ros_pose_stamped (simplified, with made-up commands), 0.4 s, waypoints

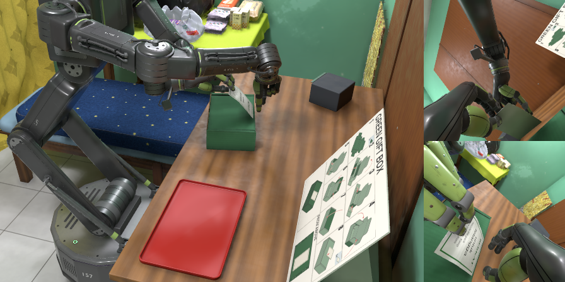R 582 -48 914, 0 -1 -100, -8 100 -1, 30, tips 15 24 125, 24 69 126, 6 69 125, -10 41 66, -22 39 59. L 490 -68 965, 75 42 -52, -56 -1 -83, 0, tips 15 -42 124, 24 -53 125, 7 -53 125, -10 -42 56, -22 -42 51. Base. Camera 762 -1261 1615, -21 79 -57, 96 27 2
right_pose: {position: {x: 0.5819, y: -0.0477, z: 0.9141}, orientation: {x: 0.042, y: -0.999, z: 0.005, w: 0.000}}
right_gripper: {position: 0.0299}
right_thumb: {thumb_x: 0.0150, thumb_y: 0.0243, thumb_z: 0.1247}
right_index: {index_x: 0.0240, index_y: 0.0691, index_z: 0.1258}
right_middle: {middle_x: 0.0061, middle_y: 0.0694, middle_z: 0.1251}
right_ring: {ring_x: -0.0096, ring_y: 0.0406, ring_z: 0.0659}
right_little: {little_x: -0.0216, little_y: 0.0393, little_z: 0.0591}
left_pose: {position: {x: 0.4901, y: -0.0677, z: 0.9647}, orientation: {x: -0.686, y: 0.536, z: -0.189, w: 0.454}}
left_gripper: {position: 0.0000}
left_thumb: {thumb_x: 0.0149, thumb_y: -0.0418, thumb_z: 0.1240}
left_index: {index_x: 0.0239, index_y: -0.0533, index_z: 0.1249}
left_middle: {middle_x: 0.0067, middle_y: -0.0527, middle_z: 0.1247}
left_ring: {ring_x: -0.0097, ring_y: -0.0422, ring_z: 0.0560}
left_little: {little_x: -0.0220, little_y: -0.0417, little_z: 0.0508}
base: {forward: 0.0000, left: 0.0000, turn_left: 0.000}

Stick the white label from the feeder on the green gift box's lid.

right_pose: {position: {x: 0.5820, y: -0.0476, z: 0.9139}, orientation: {x: 0.042, y: -0.999, z: 0.005, w: 0.000}}
right_gripper: {position: 0.0294}
right_thumb: {thumb_x: 0.0153, thumb_y: 0.0250, thumb_z: 0.1245}
right_index: {index_x: 0.0239, index_y: 0.0690, index_z: 0.1258}
right_middle: {middle_x: 0.0061, middle_y: 0.0695, middle_z: 0.1250}
right_ring: {ring_x: -0.0096, ring_y: 0.0406, ring_z: 0.0657}
right_little: {little_x: -0.0214, little_y: 0.0394, little_z: 0.0584}
left_pose: {position: {x: 0.4826, y: -0.0677, z: 0.9559}, orientation: {x: -0.697, y: 0.527, z: -0.211, w: 0.438}}
left_thumb: {thumb_x: 0.0158, thumb_y: -0.0514, thumb_z: 0.1208}
left_index: {index_x: 0.0229, index_y: -0.0490, index_z: 0.1234}
left_middle: {middle_x: 0.0059, middle_y: -0.0482, middle_z: 0.1224}
left_ring: {ring_x: -0.0099, ring_y: -0.0415, ring_z: 0.0566}
left_little: {little_x: -0.0214, little_y: -0.0409, little_z: 0.0513}
base: {forward: -0.0001, left: 0.0000, turn_left: 0.000}
